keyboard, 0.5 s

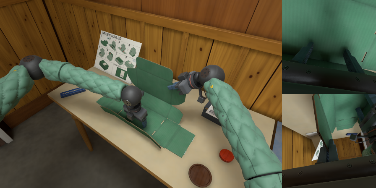R 131 506 581, -59 64 49, -62 4 -79, 3. L -34 681 515, 9 99 11, 79 0 -61, 80. Base. Camera 697, -2 69 73, 100 2 0

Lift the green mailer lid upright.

R> a1 r13 s3 k20 j16 x3 L> w1
